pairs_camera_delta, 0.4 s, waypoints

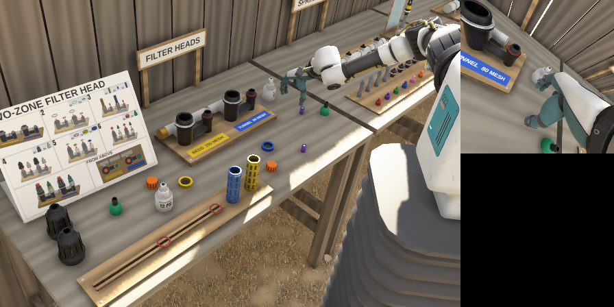R 224 -204 1662, -6 76 65, -61 -54 58, 72, tips 16 3 124, 23 90 125, 6 90 125, -10 40 66, -22 39 59. Base. Camera 987, 6 -76 -65

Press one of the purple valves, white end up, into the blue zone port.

position x=+43 y=+17 z=+30 rotation rx=-0.1 ry=+2.7 rz=+2.4 grip=-1 thumb thumb_x=+0 thumb_y=+0 thumb_z=+0 index index_x=+0 index_y=+0 index_z=+0 middle middle_x=+0 middle_y=+0 middle_z=+0 ring ring_x=-1 ring_y=+0 ring_z=+0 little little_x=+0 little_y=+0 little_z=-1 | base forward=+0 left=+0 turn_left=+0.0
